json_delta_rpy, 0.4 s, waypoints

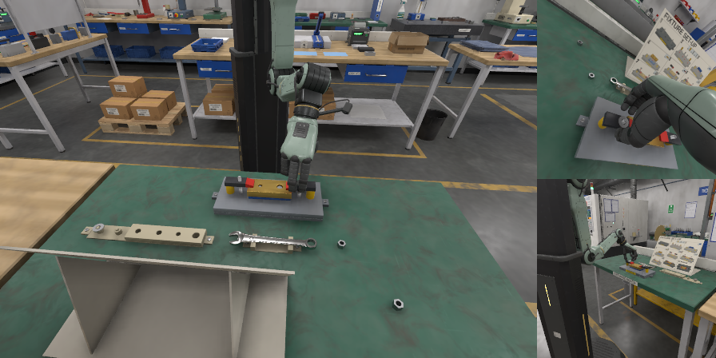R 530 -138 937, 0 0 -100, 73 -68 0, 41, tips 19 27 148, 30 85 150, 8 87 150, -13 48 79. Base. Camera 990 -427 1367, -72 30 -62, 38 92 0

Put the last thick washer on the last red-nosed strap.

{"arm": {"position": {"x": 0.0, "y": 0.0, "z": 3.7}, "grip": 0.34, "thumb": {"thumb_x": 0.0, "thumb_y": 0.6, "thumb_z": -0.1}, "index": {"index_x": 0.0, "index_y": 0.1, "index_z": 0.0}, "middle": {"middle_x": 0.0, "middle_y": -1.5, "middle_z": 0.2}, "ring": {"ring_x": 0.0, "ring_y": 0.0, "ring_z": 0.6}}}
